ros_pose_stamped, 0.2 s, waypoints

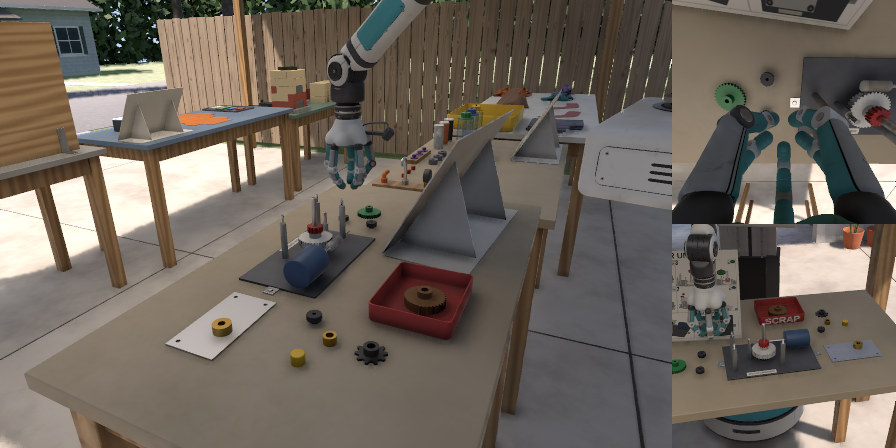R 712 -39 125, 0 0 -100, 64 77 0, 30, tips 0 -23 147, 21 -7 146, 13 19 146, -14 19 147, -21 -7 146. Camera 44 775 438, 61 -70 -37, -76 -65 -3
pose: {position: {x: 0.7118, y: -0.0386, z: 0.1254}, orientation: {x: -0.339, y: -0.941, z: 0.000, w: 0.003}}
gripper: {position: 0.0300}
thumb: {thumb_x: 0.0000, thumb_y: -0.0231, thumb_z: 0.1468}
index: {index_x: 0.0214, index_y: -0.0073, index_z: 0.1465}
middle: {middle_x: 0.0133, middle_y: 0.0186, middle_z: 0.1464}
ring: {ring_x: -0.0137, ring_y: 0.0185, ring_z: 0.1465}
little: {little_x: -0.0215, little_y: -0.0069, little_z: 0.1464}

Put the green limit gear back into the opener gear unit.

pose: {position: {x: 0.7216, y: -0.0961, z: 0.1054}, orientation: {x: -0.345, y: -0.939, z: 0.000, w: 0.000}}
gripper: {position: 0.0290}
thumb: {thumb_x: 0.0000, thumb_y: -0.0224, thumb_z: 0.1468}
index: {index_x: 0.0217, index_y: -0.0075, index_z: 0.1466}
middle: {middle_x: 0.0135, middle_y: 0.0189, middle_z: 0.1465}
ring: {ring_x: -0.0137, ring_y: 0.0184, ring_z: 0.1466}
little: {little_x: -0.0214, little_y: -0.0067, little_z: 0.1464}
